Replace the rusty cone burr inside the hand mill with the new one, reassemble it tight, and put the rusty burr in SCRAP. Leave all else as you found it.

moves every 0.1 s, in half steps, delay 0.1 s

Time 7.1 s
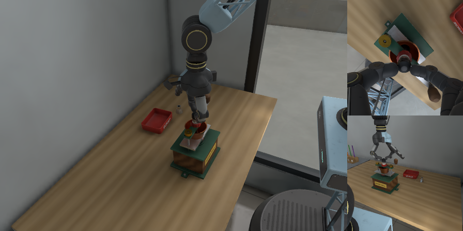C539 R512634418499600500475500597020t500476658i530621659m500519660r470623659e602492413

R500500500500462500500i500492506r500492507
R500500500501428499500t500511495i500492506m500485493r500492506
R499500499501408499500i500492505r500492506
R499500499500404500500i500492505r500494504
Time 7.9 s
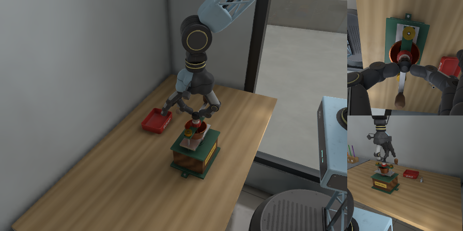C539 R512634418500600500403500524019t500477659i530602673m500519660r470603673e602492419

R501500499500406500500i500493504
R501500499500406500500
R501500499500404500500
R501500499500406500500
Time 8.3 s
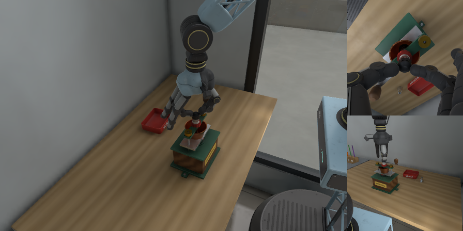C539 R512634417499600500413499451019t500477659i530595676m500519660r470603673e603493423

R501500499501434499500
R501500499501470499500
hold
hold
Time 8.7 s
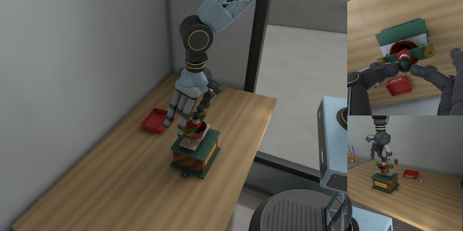C539 R512634417500600501425500433019t500477659i530595676m500519660r470603673e603493425

R501500499500500500500t500509495m500487493r500505497
Rt500504498m500494497r500502499
Rt500499500m500500501r500499500
Rm500501500r500498501
R501500499499504499500t500499500
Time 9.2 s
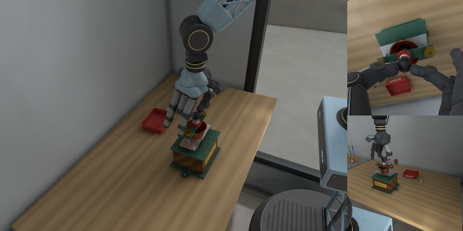C539 R512634417500600501426500433019t500476659i530595676m500519660r470603673e603493425

Rt500498500m500502500
R501500501500504500500t500497500i500505497m500503500r500504498
Rt500494500i500514492m500506500r500510493
R500500500t500492500i500517490m500509500r500513491
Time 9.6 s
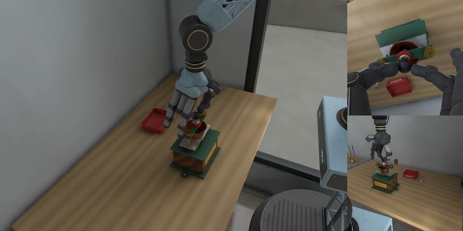C539 R512634417500600500424500435023t500474659i530597675m500521660r470605672e603493425

Rt500490500i500516490m500511500r500514489
Rt500489503i500514490m500512503r500511491
Rt500489508i500511492m500512508
R500500500t500492509i500509493m500510510r500508493
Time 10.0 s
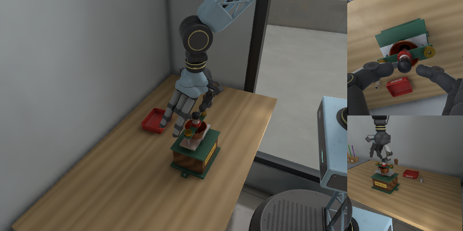C539 R512634417500600500424500435047t500464660i530617663m500534662r470617663e603494425

R494500500r500508493
R472500497i500503497r500505496
R448500496r500504496
R440502489r500502498
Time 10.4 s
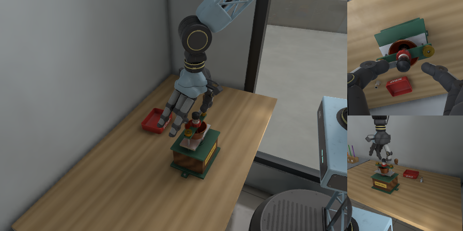C539 R509634417500600500424500435062t500457669i530624658m500542671r470623659e599495427

R450500482
R467500471
R478500462t500502499e480508500
R495500456
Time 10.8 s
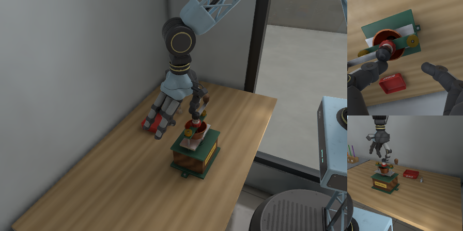C539 R499634414500600500425501434065t500454669i530624657m500542671r470625657e592498428

R514500455t500503499
R532500459
R542502474t500497501
R545502494t500495502
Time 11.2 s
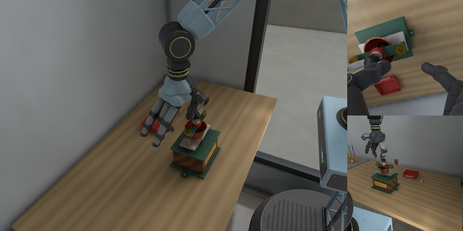C539 R501633406500600501425501434058t500461667i530624657m500542671r470625657e593497425

R545502508t500493502
R537502525t500492503
R526502539t500491503
R508502544t500492502
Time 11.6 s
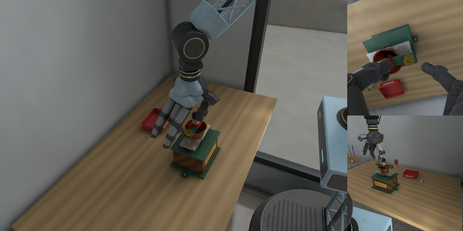C539 R509634407500600501424500435060t500459668i530624657m500542671r470625657e599494424

R489500543t500493501
R475500534t500497500
R466500526t500500499
R465500510t500503499
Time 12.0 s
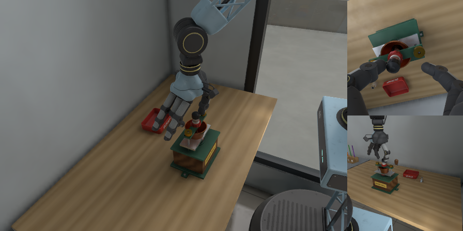C539 R505634415500600500424500435068t500451670i530624657m500542671r470625657e597496427

R462500496t500504499
R469500478t500504499
R477500463t500506499
R495500456t500507499
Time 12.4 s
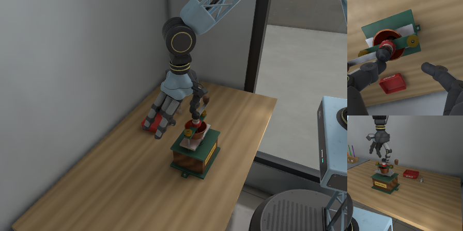C539 R499634414500600500424500434068t500451669i530624657m500542671r470625657e592498428

R514500452t500507499
R533500457t500505499
R542500471t500499501
R544502492t500496501
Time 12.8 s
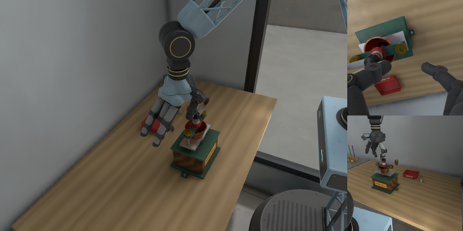C539 R501633406500600501425501434056t500463667i530624657m500542671r470625657e594497425

R544502507t500494502
R538500524t500492502
R527502538t500491503
R508502544t500491502
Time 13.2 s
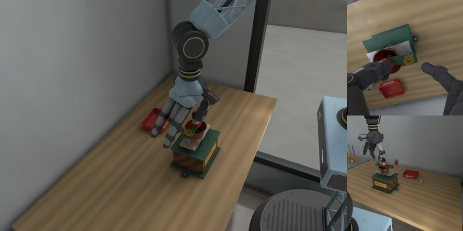C539 R509633407500600501424500435058t500461667i530624657m500542671r470625657e600494423

R492502543t500492502
R488502527t500495501
R494500511t500498500
Rt500502499
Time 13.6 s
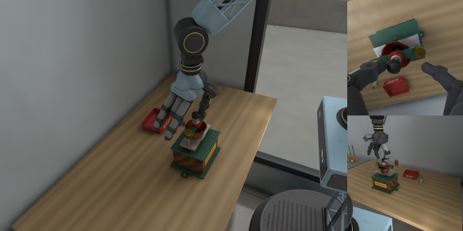C539 R508634414500600500424500435067t500452670i530624657m500542671r470625657e599495425

Rt500504499
Rt500504499
R493500504
R479500510t500503500
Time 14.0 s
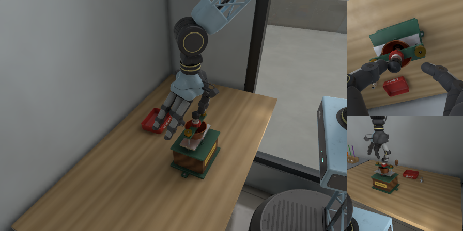C539 R507633414500600500424500435065t500454669i530624657m500542671r470625657e599495425

R465500510t500503500
R459500502t500504499
R462500485t500505499e470516513
R469500469t500506499
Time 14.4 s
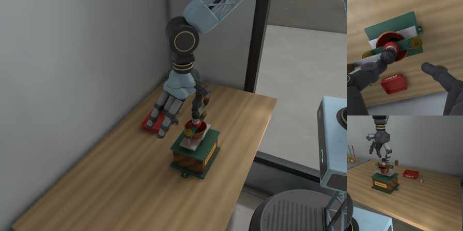C539 R501633415500600500424500435066t500453669i530624657m500542671r470625657e594497428

R485500458t500507498
R504500453
R524500456t500504499
R536498468
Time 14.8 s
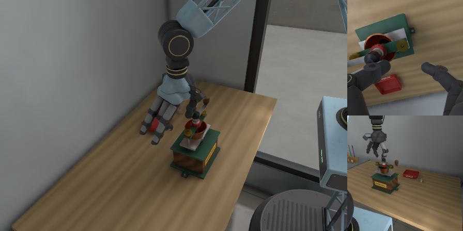C539 R500633407500600500425500434057t500462667i530624657m500542671r470625657e592498426

R541502487t500496501
R544502501t500495502
R540502517t500493502
R530502532t500491503
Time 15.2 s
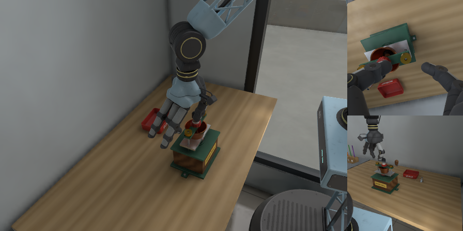C539 R507633406500600501424500435058t500461667i530624657m500542671r470625657e598495423

R515502542t500492502
R496500544t500493502
R479500538
R468500530t500498500
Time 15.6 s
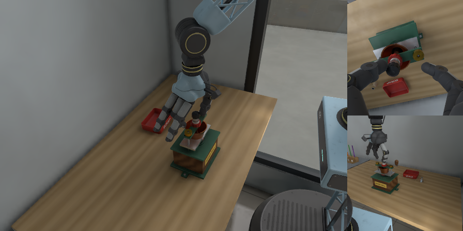C539 R508633413500600500424500435067t500452670i530624657m500542671r470625657e599495425

R462500516t500501499
R460500500t500502499
R466494495t500504499
R479484496t500505499
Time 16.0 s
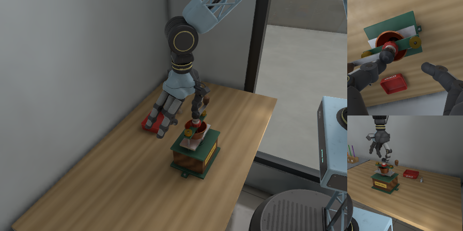C539 R500632415500600500424500435067t500452669i530624657m500542671r470625657e594497428

R501480504t500506499
R521488512
R544502515t500502500
R567516509
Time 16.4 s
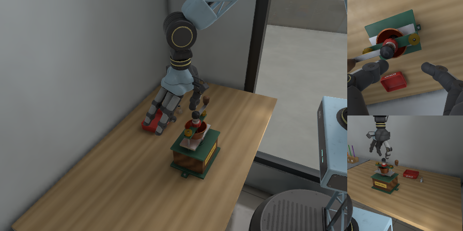C539 R503631417500600500424500435062t500457668i530624657m500542671r470625657e598496427

R565518502
R537510500t500499500
hold
hold
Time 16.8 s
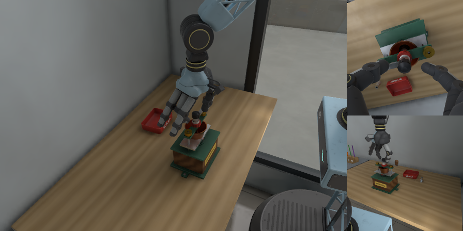C539 R512633417500600500424500435062t500457669i530624657m500542671r470625657e603493425

R500500500
Rt500502497m500498497
Rt500505492m500495492
R500500500500498500500m500495493
Rm500495493
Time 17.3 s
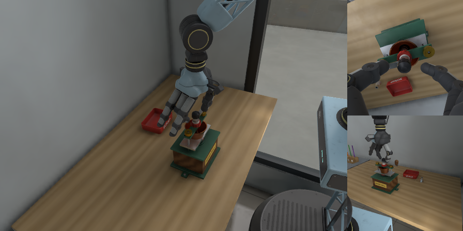C539 R512633417500600500424500435055t500460664i530624657m500538666r470625657e603493425

R500498500500500500500t500501497m500495495
Rt500501498m500496497
R500498500500506500500t500501498m500496499
R500500500500536500500t500502499m500495500
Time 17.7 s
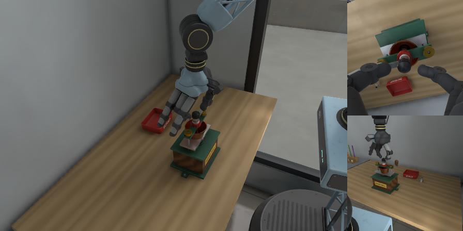C539 R512633417500600500424500434047t500463658i530624657m500533660r470625657e603493425

R499500501500570500500t500503500m500495500
R500500500500592500500t500504500m500495500
R501500501499596501500m500495500
R501500501499596501500t500503500m500495500e500498486
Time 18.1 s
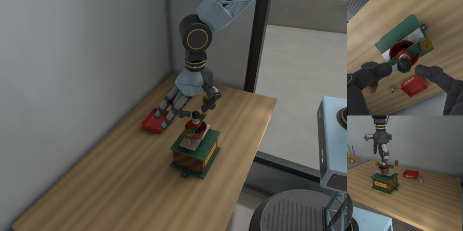C539 R512633417500600500403500478038t500466657i530624657m500527660r470625657e603492421

R501500501500594500500t500506500m500495500
R499500501500594500500m500495500
R500500500500592500500t500505500m500495500
R501498501500592500500t500504500m500495500
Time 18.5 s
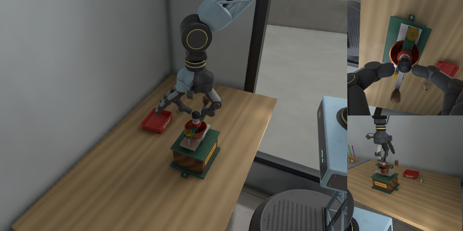C539 R512633417500600500410500543027t500471658i530624657m500521660r470625657e602492417

R501500501500592500500t500504500m500495500
R501500501500592500500t500504500m500501500
R503500500500570500500t500505500m500501500
Rt500505500
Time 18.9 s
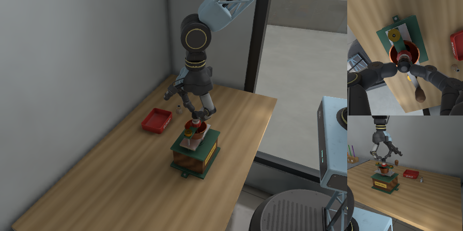C539 R512633418500600500453500588020t500475658i530624657m500518660r470625657e602492414

Rt500505500
Rt500505500
Rt500501499i500500501m500497499r500499500
R499502501500498500500t500503497i500497503m500492496r500495504
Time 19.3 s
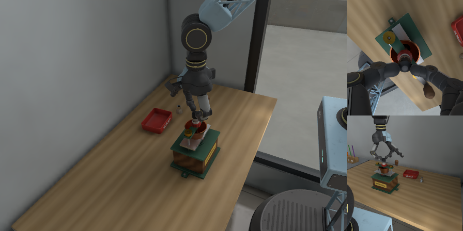C539 R512633417500600500459500591018t500478659i530624657m500520661r470625657e602491414

Rt500505496i500493506m500488494r500493506
R500500500500496500500t500506496i500493506r500492506
R499500499500474500500i500492506r500492506
R499500499500440500500i500492506r500492506
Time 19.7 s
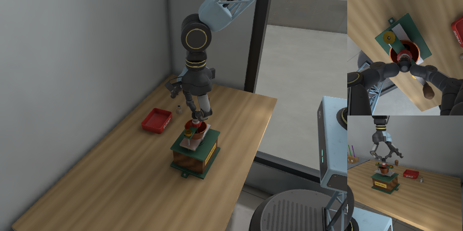C539 R512633418500600500457500590018t500477658i530618662m500519660r470616663e602492414

R499500499500416500500t500507497i500492506r500492505
R499500499500406500500i500492505r500492505
R499500499500404500500i500492505r500492505
R499500499500402500500i500492505r500492505e502504527
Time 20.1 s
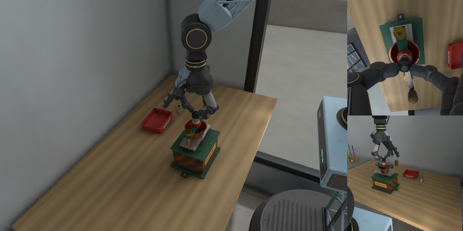C539 R512633418500600500415500552018t500478658i530608669m500519660r470607669e602492417

R500500497500404500500i500492505r500492504
R500500497500404500500i500492504r500492504
R500500497500404500500
R500500497500404500500
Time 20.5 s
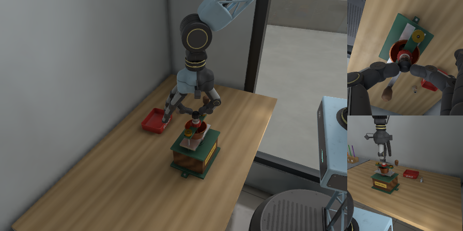C539 R512633418500600500401500487018t500478658i530599675m500519660r470598675e603493422

R501500496500404500500i500497501r500497501
R501500496500404500500
R501500499500404500500
R501500499500404500500
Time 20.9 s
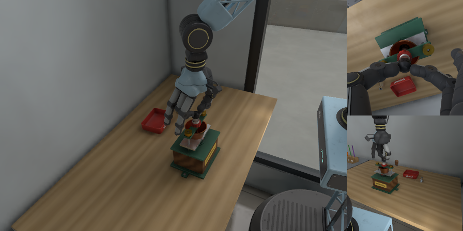C539 R512633417500600500430500428018t500477658i530595676m500518660r470594676e603493426

R501500499500402500500e503508537
R501500499500402500500
R501500499500428500500
R501500499500466500500
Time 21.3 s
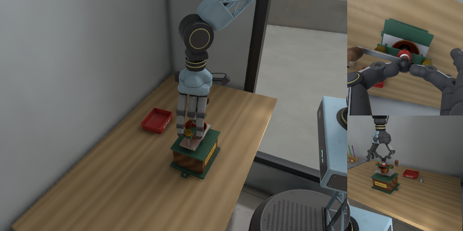C539 R512633417500600500490500400018t500477658i530595676m500518660r470594676e604495433

R500500500500492500500
hold
hold
Rt500505497m500493497
R500500500500508500500t500501499m500498499
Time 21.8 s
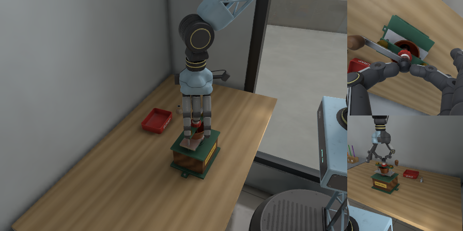C539 R512633417500600500498500400018t500477659i530595676m500518660r470594676e604495433

R500500500500540500500t500499500m500501500
R500500500500576500500
R500500500500594500500t500498500m500502500
R500500500500598500500m500502500
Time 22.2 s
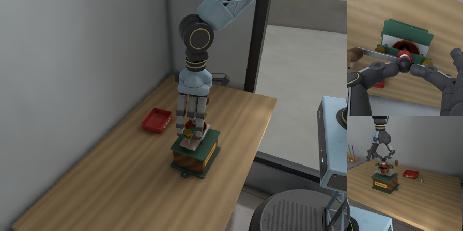C539 R512633417500600500450500414020t500476658i530595676m500520660r470594676e603494428

R499500501500596500500t500496500i500507497m500505500r500507497
R499500501500596500500t500497500i500518490r500519490
R499500501499596501500t500498500i500520488r500520489
R501500501499596501500i500518488r500519488
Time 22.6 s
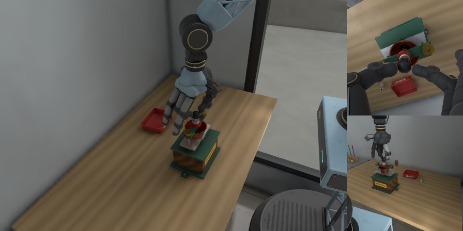C539 R512633417500600500410500457027t500474658i530610668m500524660r470609668e603493423

R501500501500596500500i500513490r500513490
R500500500500596500500i500509493r500509493
R499500501500596500500r500504496e498498487
R501498501500596500500t500501500i500503498r500505496
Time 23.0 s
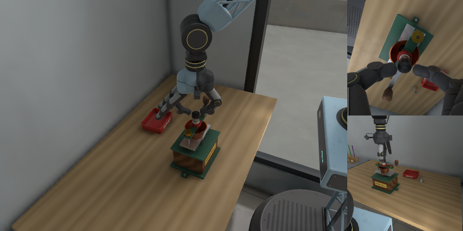C539 R512633417500600500405500531028t500473658i530624658m500524660r470621660e603492418

R501500504500596500500i500501499r500505496
R500500500500594500500
R501500499500594500500r500501499
R501500501500588500500i500503497r500501499
